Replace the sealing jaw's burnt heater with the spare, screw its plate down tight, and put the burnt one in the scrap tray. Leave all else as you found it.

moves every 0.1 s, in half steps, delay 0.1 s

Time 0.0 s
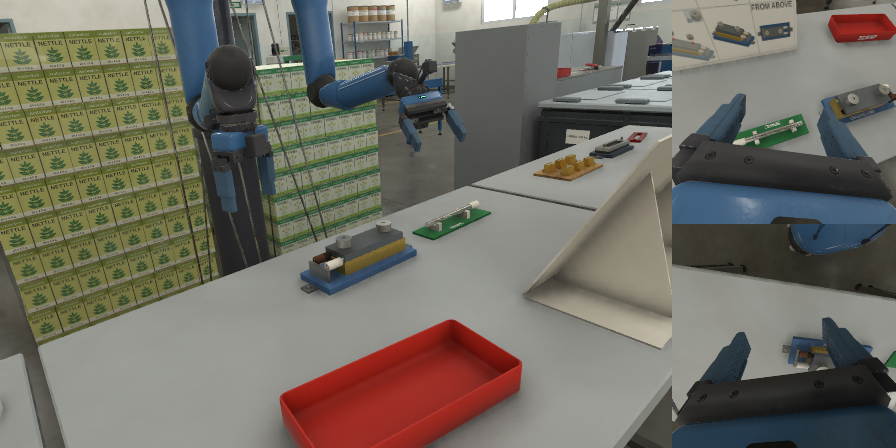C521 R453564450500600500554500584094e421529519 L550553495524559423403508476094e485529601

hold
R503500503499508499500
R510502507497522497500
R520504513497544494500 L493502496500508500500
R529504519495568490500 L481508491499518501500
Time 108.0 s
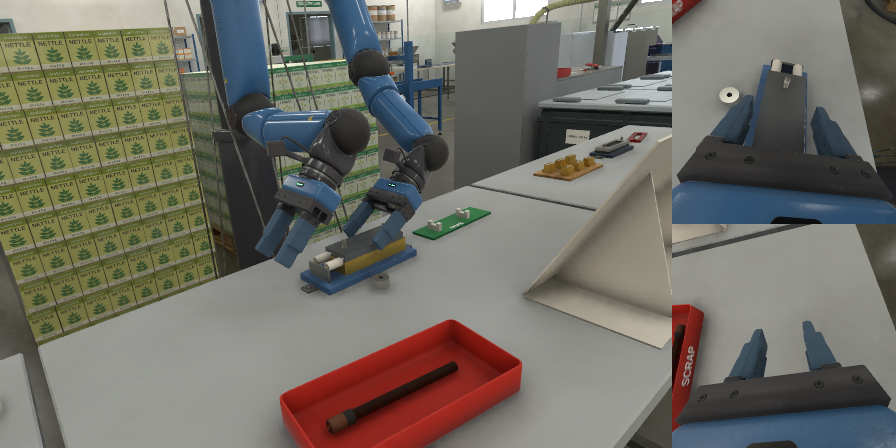C521 R467574408445571456438500578048e450530496 L502586448434554448438500578076e516515544

R503500503502500499500 L504452505500500500504
R518502509506500492500 L524448522
R537506516514498486500 L548454541
R563510528522496476500 L568470558502500499500
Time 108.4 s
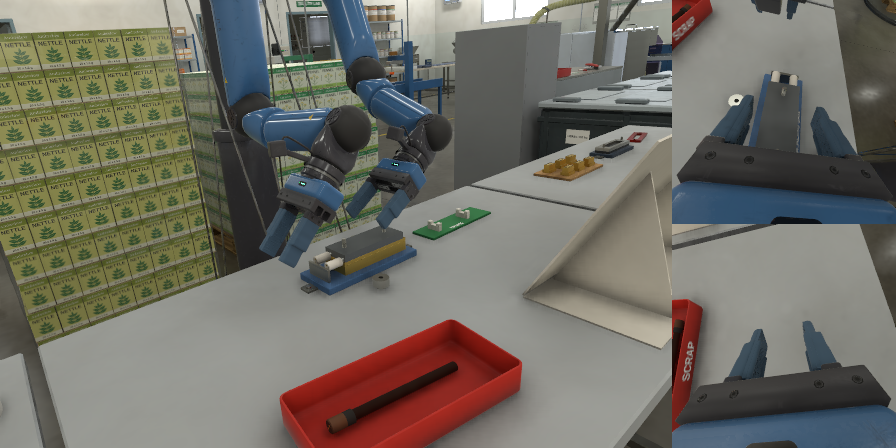C521 R470575409448575459438500578048e450530496 L506575451434555448438500578078e515519551

R584514537530496467500 L581486568
R593514542534494463500 L585492572502502499500
R597514544535494460500 L585492572502502499500
R596514542535494460500 L585494572503500497500
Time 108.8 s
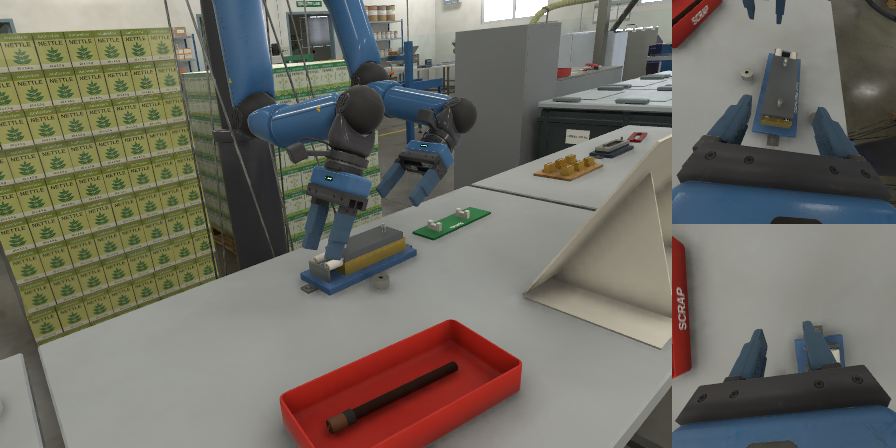C521 R488578417469592476434498575048e453530492 L524572466435556448438500578080e517523561

R590516542533494462500 L585494572
R579530538528494465500 L584494571502502499500
R561546529521496472500 L577494566502502499500
R535548517513498484500 L560494552
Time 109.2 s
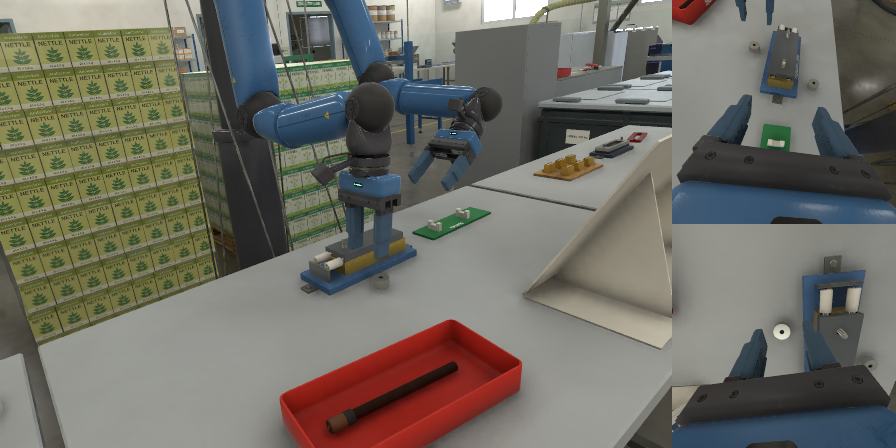C521 R506583426495600497430499572048e457530488 L542570482436558449438500578080e522523567

R512540505 L540496535502500499500
R503522500 L519498516
hold
L500500500
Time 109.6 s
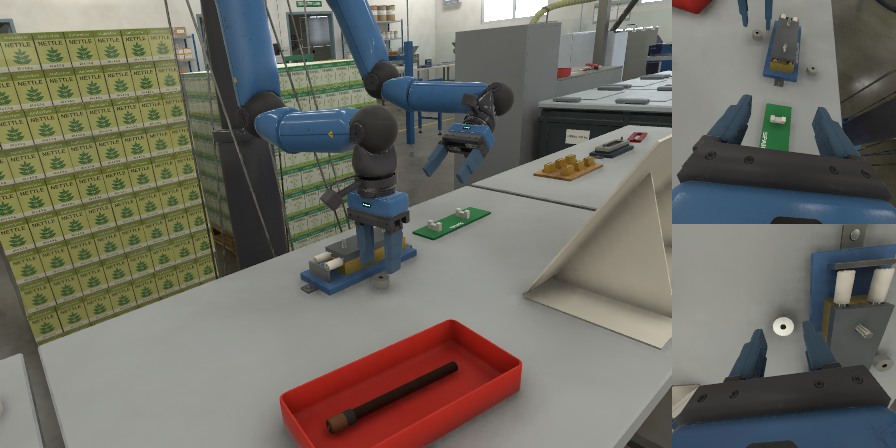C521 R510590427500600501430499572048e458530487 L549570488436558449438500578080e526523569

hold
R500504500500500500496
R500516500
R500530500
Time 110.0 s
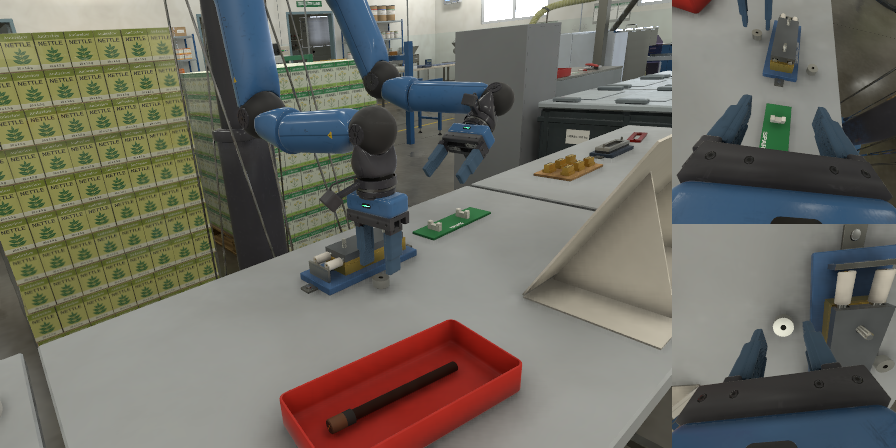C521 R510591427500600500430500572048e458530487 L549570488436558450438500578080e526523568

R500534500
R499530498
R500522500
R500514500
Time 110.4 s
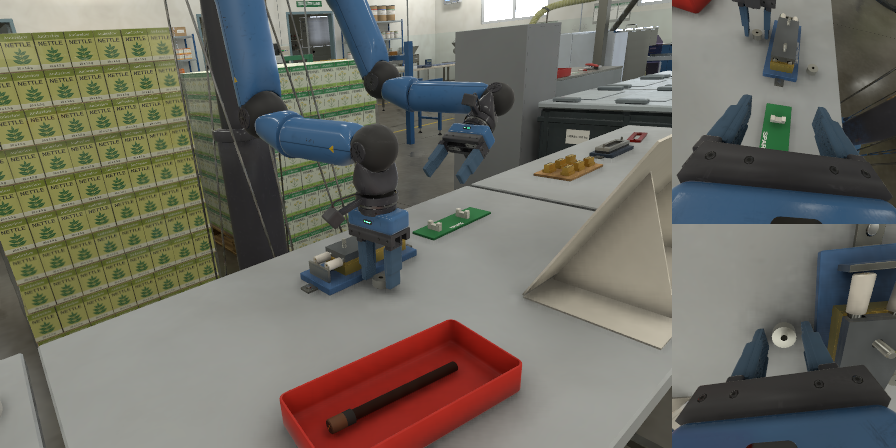C521 R510598427500600501430499572044e458530487 L549570488436559450438500578080e526523568

hold
hold
R498498501499500498460
R498500501499500498460
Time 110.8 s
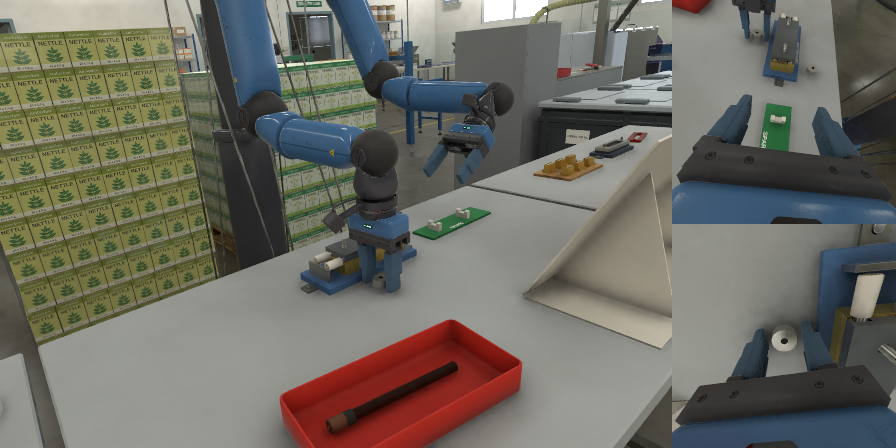C521 R510599427500600500430500572044e458530487 L549570488436558450438500578080e526523568

R500500500500500500460
hold
R500500500500500500460
R500500500500500500471
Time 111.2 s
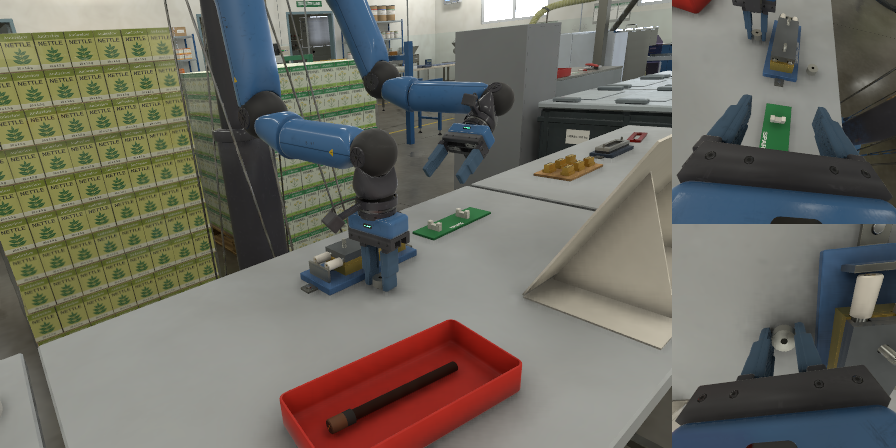C521 R510599427500600500430500572029e458530487 L549570488436558450438500578080e526523568

hold
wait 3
R500478500500490500500
R498452501500476500500
R498424501500446500500
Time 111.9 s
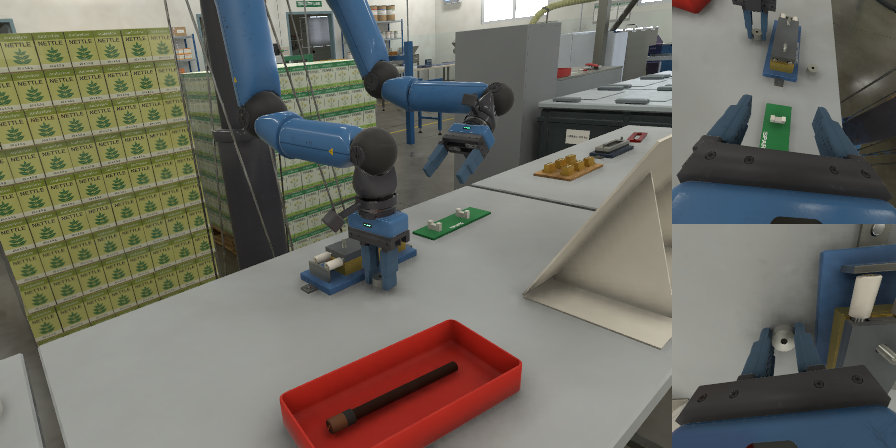C521 R510598427500600500428500569028e458530487 L549570488436558450438500578080e526523568

R495408507500414500500
R475424526501398502500
R452454549500394503500
R440480562500400500500
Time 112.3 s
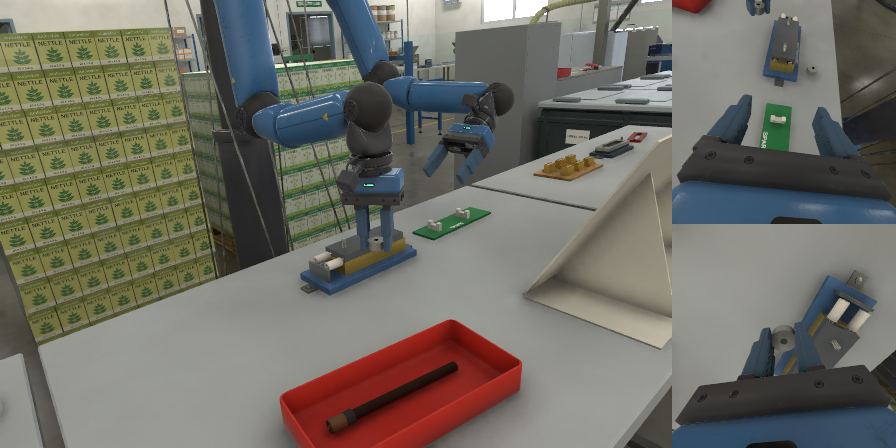C521 R507581429500600500402500519028e455530490 L549570488436558450438500578080e526523568

R438496563500412500500
R455510543501444502500
R478516521501474502500
R494512505
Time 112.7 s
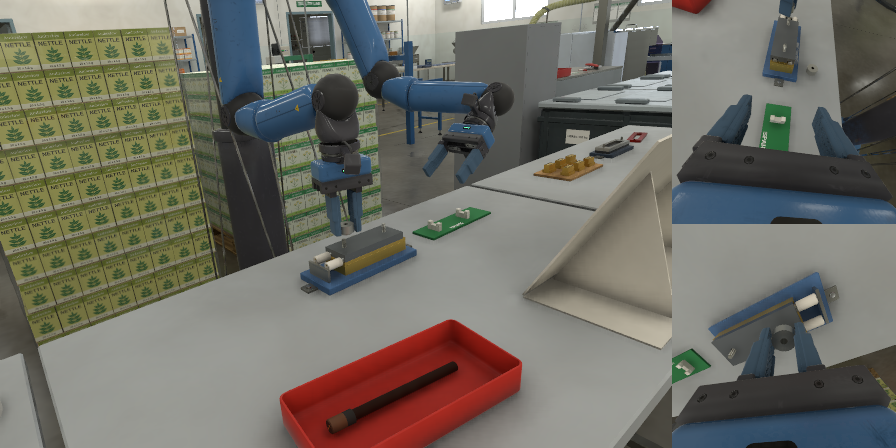C521 R495579441500600500409500458028e445529503 L549570488436558450438500578080e526523568

R500504500500498500500
hold
hold
hold
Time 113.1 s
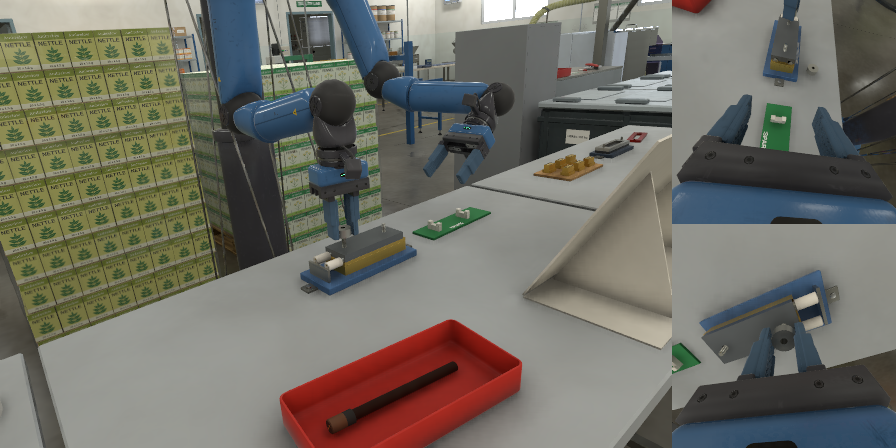C521 R495581442500600500411500454028e444529504 L549570488436558450438499578080e526523568

R500500500
R500502500
R500506500
R500508500
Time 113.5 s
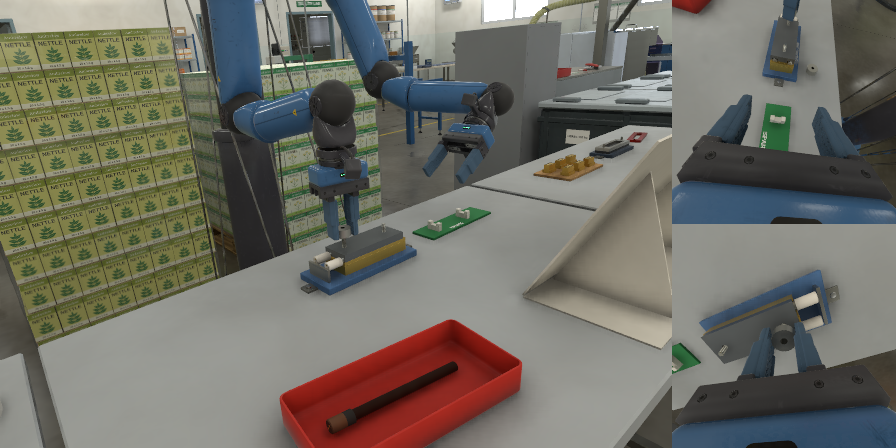C521 R494581442500600500411500454028e444529504 L549570488436558450438500578080e526523568

R500508500
R500508500
R500506500
R500506500
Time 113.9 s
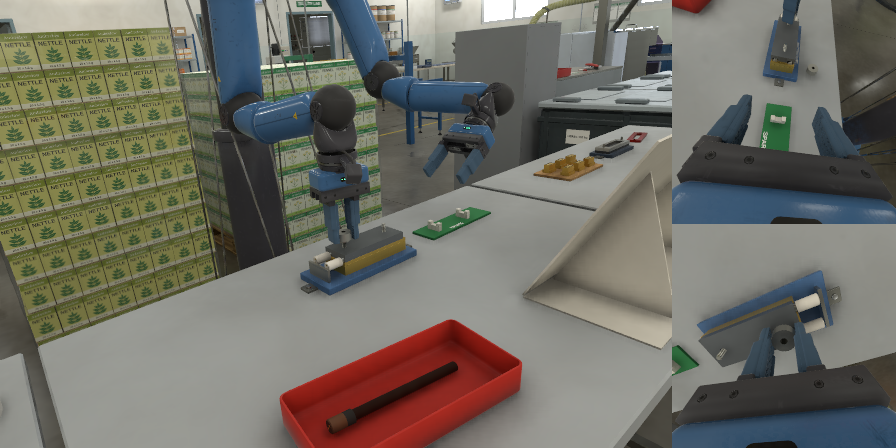C521 R495583442500600500411500455028e444529504 L549570488436558450438500578080e526523568

R500506500
R500506500
R500504500
hold
